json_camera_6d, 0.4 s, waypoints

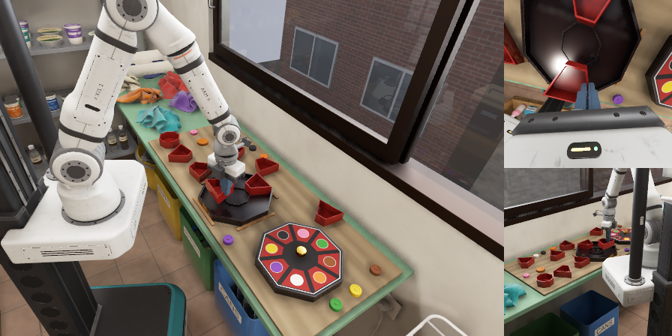R -83 71 1011, -6 79 61, 81 40 -44, 2. Base. Camera 1601, 6 -79 -61
{"arm": {"position": [-0.083, 0.071, 1.011], "rotation": [0.590, -0.465, 0.660, 0.805, 0.399, -0.438], "gripper": 0.002}, "base": [0.000, 0.000, 0.000]}

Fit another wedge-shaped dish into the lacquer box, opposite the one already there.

{"arm": {"position": [-0.100, 0.080, 1.011], "rotation": [0.565, -0.471, 0.678, 0.823, 0.382, -0.420], "gripper": 0.000}, "base": [0.000, 0.000, 0.000]}
